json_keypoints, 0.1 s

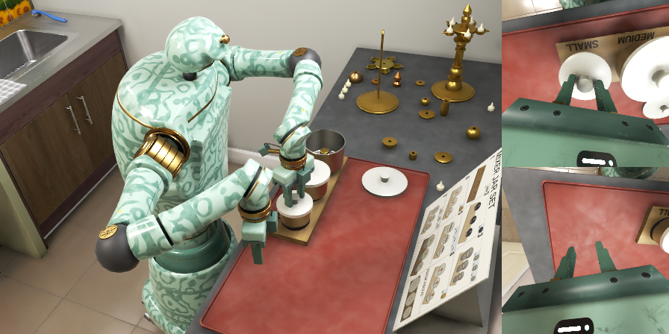R 383 -384 176, -1 0 -100, -13 99 0, 37. L 413 -134 113, -1 -1 -100, 51 86 -1, 37. Base. Camera 638 -1120 1061, -25 73 -63, 96 25 -9
{"right": {"points": [383.5, -384.2, 296.5, 386.6, -412.8, 176.5, 378.9, -356.2, 176.4]}, "left": {"points": [413.5, -133.9, 233.3, 427.4, -110.0, 113.1, 398.0, -159.0, 113.6]}, "base": [0.0, 0.0, 0.000]}

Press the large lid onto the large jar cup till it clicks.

{"right": {"points": [383.5, -384.1, 296.4, 386.6, -412.7, 176.4, 378.9, -356.1, 176.3]}, "left": {"points": [412.6, -133.6, 239.3, 426.5, -109.8, 119.1, 397.2, -158.8, 119.5]}}
